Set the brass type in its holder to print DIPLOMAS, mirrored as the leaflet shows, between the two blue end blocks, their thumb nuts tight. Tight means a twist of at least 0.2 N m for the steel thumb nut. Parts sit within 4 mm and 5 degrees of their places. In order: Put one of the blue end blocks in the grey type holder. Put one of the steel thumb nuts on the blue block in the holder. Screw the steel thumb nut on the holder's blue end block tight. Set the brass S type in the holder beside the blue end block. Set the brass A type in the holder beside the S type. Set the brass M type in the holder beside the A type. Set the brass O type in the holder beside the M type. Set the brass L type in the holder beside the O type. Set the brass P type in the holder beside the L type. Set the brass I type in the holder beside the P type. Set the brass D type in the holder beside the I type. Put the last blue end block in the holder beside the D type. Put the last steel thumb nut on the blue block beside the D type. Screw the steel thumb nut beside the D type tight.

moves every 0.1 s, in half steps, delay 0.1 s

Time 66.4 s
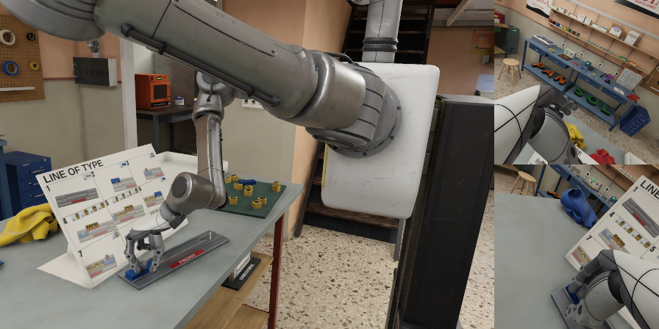C516 R441625445500600499407501536017t516533634i526568636m508565633r489544571e480523508 L431491457483557581595489528104t509510633i525388635m506387635r489387631e456482342

R507504504503592499500m499501502
R507504500503570499500m499505503
R504504500502542501500m499506503
Rm499506503
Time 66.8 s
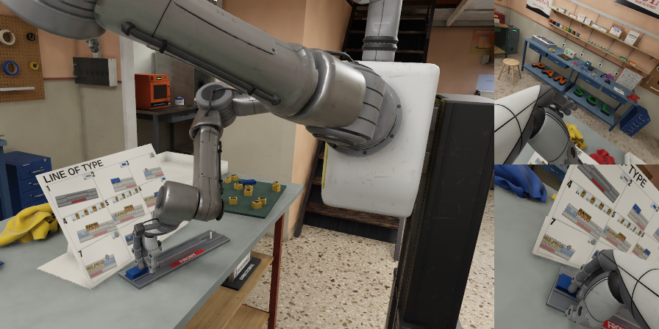C516 R442626446500600500437500578017t516533634i526568636m506564634r489544571e480532500 L431491456483557581595489528104t509510633i525388635m506387635r489387631e456482341

Rm500506503
Rm500507503
Ri500501500m501508503
Rt499496500i500504499m501512502
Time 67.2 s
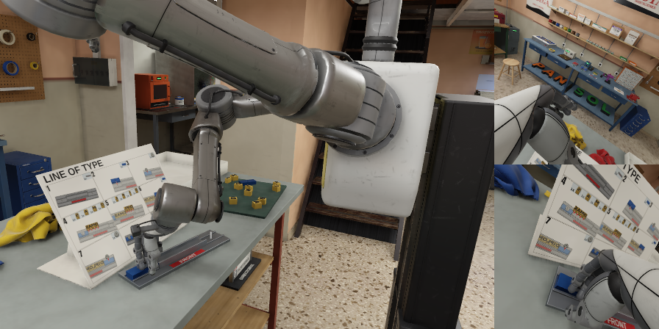C516 R442626446499600501438499579018t516533634i526568636m506566635r489544571e480533500 L431490457483557581595489528104t509510633i525388635m506387635r489387631e456482341

Rt499495500i500506500m501515502
Rm501516502
Ri500505501m501516503
R495500504m501515503
